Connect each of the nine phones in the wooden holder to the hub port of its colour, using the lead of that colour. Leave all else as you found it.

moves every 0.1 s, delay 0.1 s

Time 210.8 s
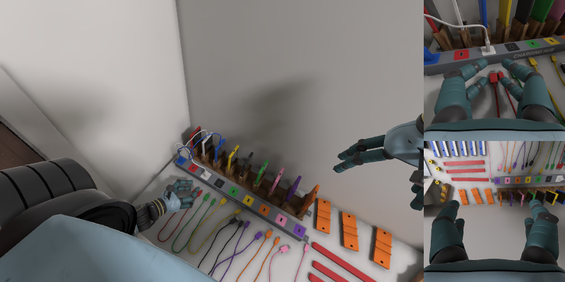C551 R579587298500600500418500557112t519434631i519566631m481566631r481434631e612547231 L480683338571535562566499425022t519519632i519481631m481481631r481519631e422611252

hold
hold
L497500498500499501500t500504499i500496500m500496500r500504500
L494500497500498501500
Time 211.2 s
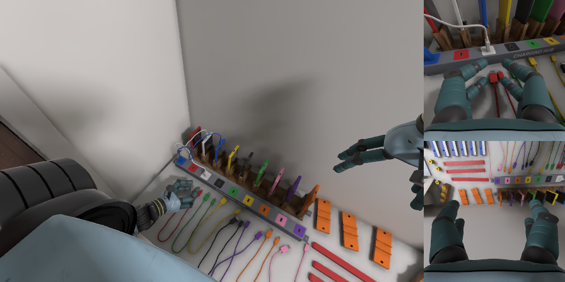C551 R579587298500600500418500557112t519434631i519566631m481566631r481434631e612547231 L480683338570535562566499425023t519520631i519481631m481481631r481520631e422611252

L490502496500497501500e505500490
L488503495500496501500t500501500e508501489
L489506496500496501500
L493508497
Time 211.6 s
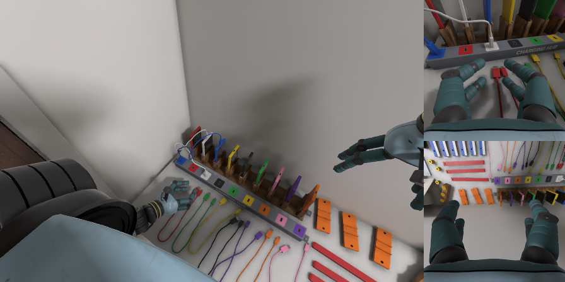C551 R579587298500600500418500557112t519434631i519566631m481566631r481434631e612547231 L476684337567536565569500428030t519523631i519477631m481477631r481523631e424611249

L497509499
L499507499
L501504498
L503501496
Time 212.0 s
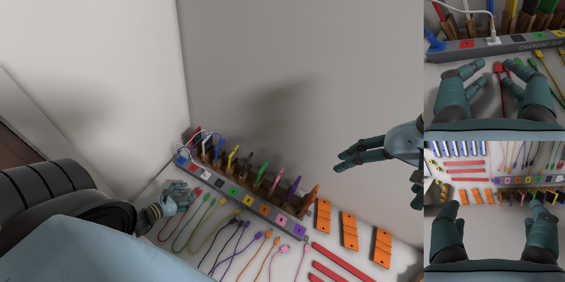C551 R579587298500600500418500557112t519434631i519566631m481566631r481434631e612547231 L475687337566537565570500428030t519523631i519477631m481477631r481523631e426612249

L506500494
L508500494
L510500497
L510500501
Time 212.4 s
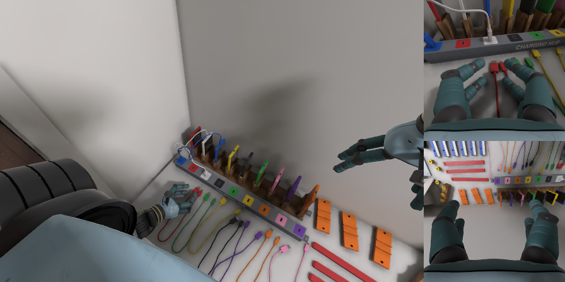C551 R579587298500600500418500557112t519434631i519566631m481566631r481434631e612547231 L478687335566537565570500429030t519523631i519477631m481477631r481522631e427612248

L510500506
L509500509r500502501
L507500509
L504500508
